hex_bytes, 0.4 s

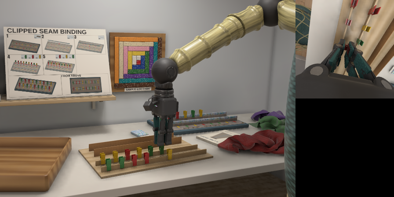R 56 337 1043, 0 100 0, -45 0 89, 11. Base. Camera 1200, 0 19 98, 100 -2 0

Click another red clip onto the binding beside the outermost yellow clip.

3FBB107367F77F782BFFF800800800
